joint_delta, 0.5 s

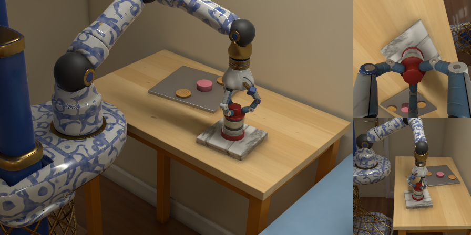R joints -10 59 -80 103 61 75 153, 410 -297 105, 0 0 -100, -52 85 0, 38, tips 0 -25 132, 25 10 131, -23 17 133. Torso joints 545. Base. Camera -833 -1160 983, 64 57 -52, 67 -74 2

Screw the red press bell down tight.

R502500501500500501499511t500494500i503506501m495499499 B500500500
